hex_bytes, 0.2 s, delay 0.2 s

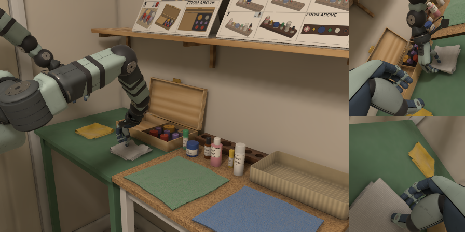R -203 521 1210, 0 100 1, -68 0 73, 26, tips 12 20 104, 17 60 106, 3 58 105, -11 58 102. L -371 338 1213, 11 99 4, -95 11 -28, 31, tips 13 -17 104, 17 -61 105, 3 -61 105, -11 -61 102. Base. Camera 1339, 0 32 95, 100 -1 0

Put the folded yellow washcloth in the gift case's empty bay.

7F18136F080280481A9FF8008008007FF7EA8008008008008008008008008008008008008009DE800800800800800800800800800800800800800800800
